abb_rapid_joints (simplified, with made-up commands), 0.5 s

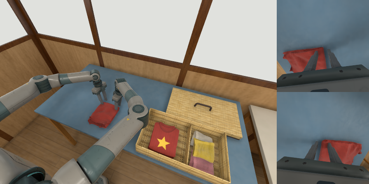R joints 82 20 -96 69 -83 77 -40, 697 -84 811, -11 16 -98, -99 3 11, 42. L joints 78 16 -86 65 90 -83 -44, 703 55 811, -11 -15 -98, 99 -4 -10, 42. Torso joints 673. Base. Camera 168 -480 1658, 64 26 -72, 38 -93 1
T_ROB_R: MoveAbsJ [82.4,20.0,-95.5,69.0,-83.3,77.0,-40.3], v10, fine, tool0;
T_ROB_R: g_MoveTo 42.2;
T_ROB_L: MoveAbsJ [78.0,16.2,-86.5,65.1,89.8,-82.5,-44.0], v10, fine, tool0;
T_ROB_L: g_MoveTo 42.2;
Set_torso [672.8];
Set_base [0.0,0.0,0.0];

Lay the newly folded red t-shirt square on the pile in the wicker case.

T_ROB_R: MoveAbsJ [82.3,19.7,-97.1,68.6,-82.7,75.5,-40.6], v30, fine, tool0;
T_ROB_L: MoveAbsJ [78.1,16.1,-88.5,64.8,90.9,-80.8,-44.3], v30, fine, tool0;
Set_torso [668.7];
Set_base [0.1,0.0,0.0];
